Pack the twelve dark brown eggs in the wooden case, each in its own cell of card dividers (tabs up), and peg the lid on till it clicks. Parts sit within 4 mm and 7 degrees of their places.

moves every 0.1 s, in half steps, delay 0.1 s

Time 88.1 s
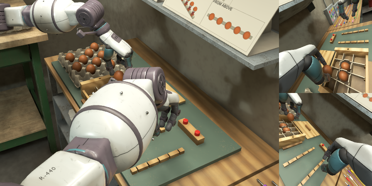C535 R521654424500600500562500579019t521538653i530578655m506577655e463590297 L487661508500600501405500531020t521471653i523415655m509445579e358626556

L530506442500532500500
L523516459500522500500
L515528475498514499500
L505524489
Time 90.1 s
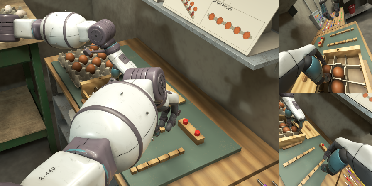C535 R521654424500600500562500579019t521538653i530578655m506577655e463590297 L492676498500600501412500547021t522471653i523415655m509444578e365634549

Lt501491498i500508498
Lt500497500i500503500
Lt500501500i500499500
hold
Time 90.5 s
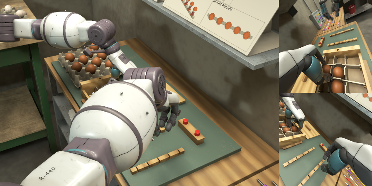C535 R521654424500600500562500579019t521538653i530578655m506577655e463590297 L492676498500600501412500547022t522472654i523414655m509444578e365634549

Lt500501500i500499500
Li500499500
Lt500503500i500496500
Li500495500
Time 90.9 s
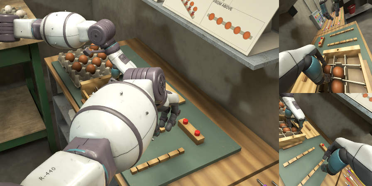C535 R521654424500600500562500579019t521538653i530578655m506577655e463590297 L492676498500600501412500547024t522473654i523413655m509444578e365634549

hold
Li500499500
L500494500
L499468502i500501500e502480509
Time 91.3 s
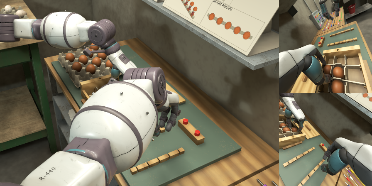C535 R521654424500600500562500579019t521538653i530578655m506577655e463590297 L492676498500600501412499547027t522475654i523409655m509444578e365634549

L494440507500498500500i499500500m500501503e500468515
L476436529500486500500t500499500m500501508e476468527
L455450552500474500500m500502509e446476537
L441476573500466500500m500501509e424488544
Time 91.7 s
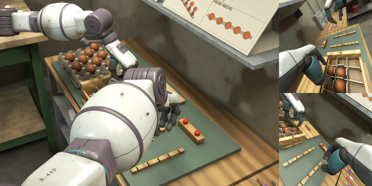C535 R521654424500600500562500579019t521538653i530578655m506577655e463590297 L488664504500600501408500539026t522474654i522410655m509446585e360627555

L436492578498462499500t499500500i500501500m500500506e419496540
L436502578498462499500m500499504e415500537
L438500579500462500500e419496532
L438500579501462502500m499500502e422494529
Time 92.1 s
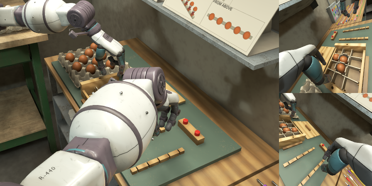C535 R521654424500600500562500579019t521538653i530578655m506577655e463590297 L474663520501600500401501512026t521474654i522410655m509446592e342627563

L436498578499462502500e423494525
L436502578500462500500m500500501e424494521
L436502578500462500500e427492518
L438502577502462501500e432490515
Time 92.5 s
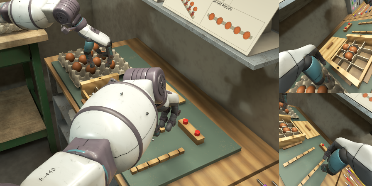C535 R521653424500600500562500579019t521538653i530578655m506577655e463590297 L460663537501600500401501484026t521474654i522410655m509446593e326625568

L442506571501464502500
L457518553499474502500
L473530532500484500500
L490528516
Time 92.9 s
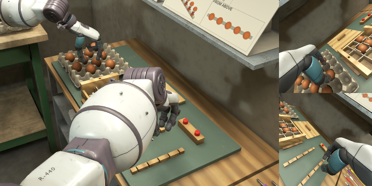C535 R521653424500600500562500579019t521538653i530578655m506577655e463590297 L451666548501600500406500465026t521474654i522410655m509446593e315626569

L497516505
L502506501
hold
L500502500
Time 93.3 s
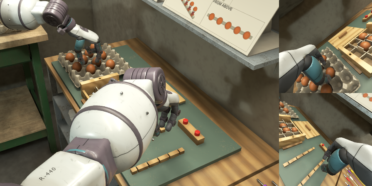C535 R521654424500600500562500579019t521538653i530578655m506577655e463590297 L450669549500600500407500464026t521474654i522410655m509446593e315627569

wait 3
L500516500499500502500t500502500i500498500
L502532501
L502540499
L501532498
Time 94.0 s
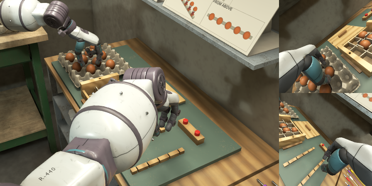C535 R521654424500600500562500579019t521538653i530578655m506577655e463590297 L451673549499600500407499464028t521476654i522409655m509446593e315629568

L500518500
hold
hold
hold
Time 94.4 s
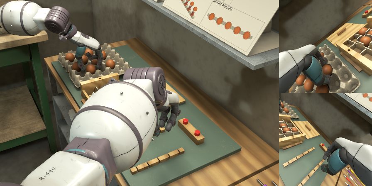C535 R521654424500600500562500579019t521538653i530578655m506577655e463590297 L451676549500600500407500464028t521476654i522409655m509446593e314630568

Lt500495500i500505500
Lt500494500i500507500
Lt500494500i500507500
Lt500495500i501507500
Lt501497499i501505499
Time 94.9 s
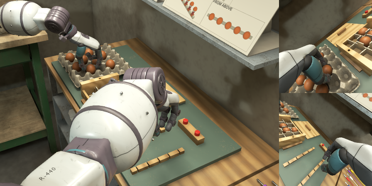C535 R521654424500600500562500579019t521538653i530578655m506577655e463590297 L451676549500600500407500464021t521471654i522414656m509446593e314630568

Lt500493498i501508498m500500497
Lt501489498i502512497m500501496
Lt501489498m500501496
Lt501488498i502512497m500500496
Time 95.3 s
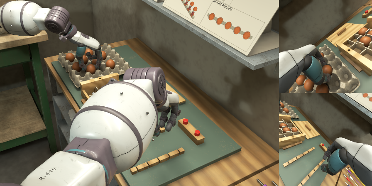C535 R521654424500600500562500579019t521538653i530578655m506577655e463590297 L451676549500600500407500464019t521470653i523415655m509446590e314630568

Lm500500496
Lm500500496
hold
Lm500500496
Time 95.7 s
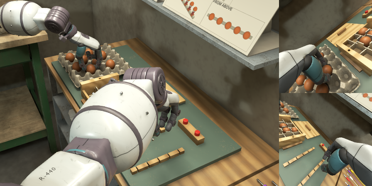C535 R521654424500600500562500579019t521538653i530578655m506577655e463590297 L451676549500600500407500464019t521470653i523415655m509446585e314630568

L500486500
L500458500m500500496e504478507
L503432490500502500500e510468509
L508420471500510500500m500499498e521468508
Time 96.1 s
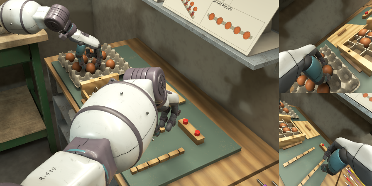C535 R521654424500600500562500579019t521538653i530578655m506577655e463590297 L451671549500600500407500464019t521470653i523415655m509446581e315626569

L516436448500520500500
L524470428500528500500m500498499
L527492414500534500500
L528502410499536502500
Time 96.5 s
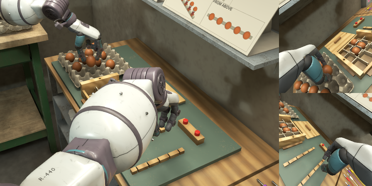C535 R521654424500600500562500579019t521538653i530578655m506577655e463590297 L454661537500600500402500479020t521470653i523415655m509445579e322625568

L528500410500536500500e551504489
L528500410498534499500e551502489
L528498410498534499500e551504487
L528500410498536499500
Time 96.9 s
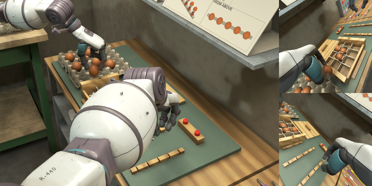C535 R521654424500600500562500579019t521538653i530578655m506577655e463590297 L460661518500600500400500505020t521470653i523415655m509444579e333626566

L528500410498536499500
L528500412500534500500
L528500412500534500500
L525502414498534499500e558504476
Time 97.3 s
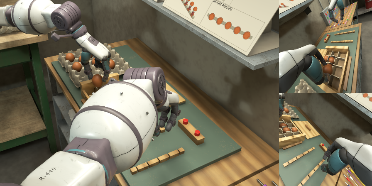C535 R521654424500600500562500579019t521538653i530578655m506577655e463590297 L466661499500600501405499530020t521470653i523415655m509444579e346628561

L521512429498528499500
L514522454500518500500
L508526477500508500500
L502518494498504499500
